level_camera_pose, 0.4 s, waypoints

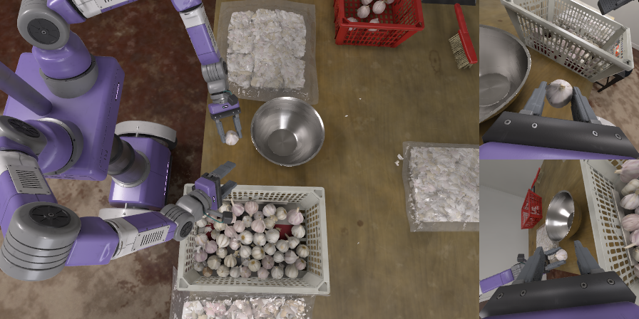R -18 870 210, 58 50 64, 5 76 -64, 58. L -18 988 374, 23 57 -79, -94 -8 -33, 48. Camera 1133, 1 96 28, 100 -1 0
R496717303558550564505576436058 L496747344523557421406492467048

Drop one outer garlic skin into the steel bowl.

R511723316550548572479588457058 L503730344528553420412482457047
